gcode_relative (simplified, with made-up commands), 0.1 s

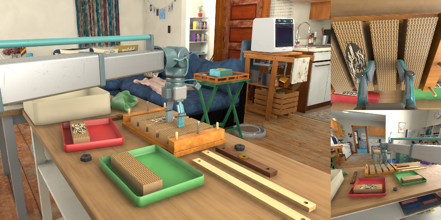R 904 296 860, 0 0 -100, 0 -100 0, 55. Camera 332 -503 1179, 53 80 -27, 83 -55 0

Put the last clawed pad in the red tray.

G91 G1 X-3.3 Y8.4 Z10.1
